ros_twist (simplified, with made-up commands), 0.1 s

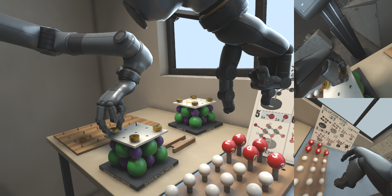R 502 -400 244, 0 0 -100, 92 -40 0, 40, tips 17 8 124, 27 84 125, 6 44 75, -13 40 67. L 428 -38 131, -1 0 -100, 99 17 -1, 23, tips 16 -28 123, 25 -68 125, 6 -67 125, -13 -42 57. Base. Camera 174 -570 329, 57 80 -20, 80 -59 -8

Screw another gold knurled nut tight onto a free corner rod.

right_twist: {linear: {x: 0.000, y: 0.000, z: 0.000}, angular: {x: 0.00, y: 0.00, z: 0.00}}
right_gripper: {position: 0.039}
right_thumb: {thumb_x: 0.000, thumb_y: 0.000, thumb_z: 0.000}
right_index: {index_x: 0.000, index_y: 0.000, index_z: 0.000}
right_middle: {middle_x: 0.000, middle_y: 0.000, middle_z: 0.000}
right_ring: {ring_x: 0.000, ring_y: 0.000, ring_z: 0.000}
left_twist: {linear: {x: -0.003, y: -0.003, z: -0.001}, angular: {x: 0.03, y: -0.01, z: 2.06}}
left_gripper: {position: 0.025}
left_thumb: {thumb_x: 0.000, thumb_y: 0.000, thumb_z: 0.000}
left_index: {index_x: 0.000, index_y: 0.000, index_z: 0.000}
left_middle: {middle_x: 0.000, middle_y: -0.012, middle_z: -0.010}
left_ring: {ring_x: 0.000, ring_y: 0.000, ring_z: 0.000}
cmd_vel: {linear: {x: 0.000, y: 0.000}, angular: {z: 0.01}}
